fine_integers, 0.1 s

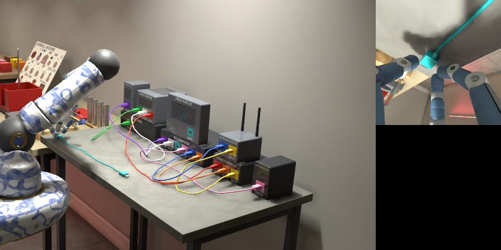R 353 403 30, -4 48 -88, -99 -12 -2, 18, tips 0 -38 146, 6 3 146, -7 2 145. Base. Camera -424 -1419 653, 59 75 -28, 80 -60 6
35335,40336,3045,-20628,18215,5017,1846,0,-3752,14636,602,298,14554,-707,234,14541,0,0,0

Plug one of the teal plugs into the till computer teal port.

35135,40668,2837,-20166,18581,5016,1473,0,-3819,14682,331,239,14460,-331,181,14430,25,1,-2
